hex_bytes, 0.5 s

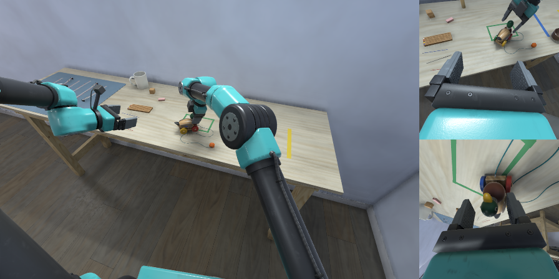R -78 563 736, -32 93 18, 28 28 -92, 64. L -327 434 568, 53 43 73, 78 10 -62, 94. Camera 644, 0 70 71, 100 0 0

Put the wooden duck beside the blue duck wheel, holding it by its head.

800800800800800800BE9800800800800800800000
